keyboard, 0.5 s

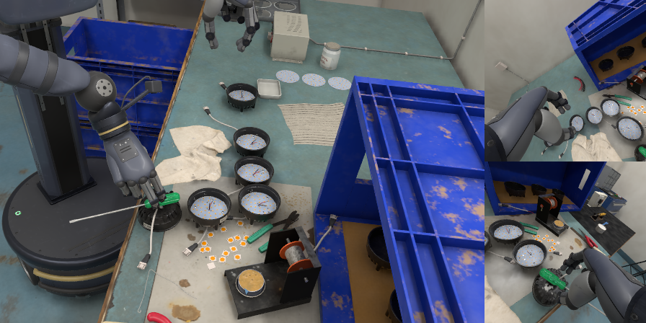R -124 655 624, 19 97 14, 50 3 -87, 40, tips 15 19 124, 23 73 125, 6 73 125, -10 40 66, -22 39 59. L 8 383 750, 0 100 -2, -99 -1 -15, 33, tips 15 -22 125, 24 -71 126, 7 -71 125, -10 -40 66, -21 -39 60. Camera 743, 6 67 74, 100 -9 0

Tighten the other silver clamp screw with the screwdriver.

R> a2 r3 w2 k7 e7 j10 x1 thumb 0 -6 1 index 0 3 1 middle 0 3 2 ring 0 0 2 little 0 0 1 L> d1 w1 i1
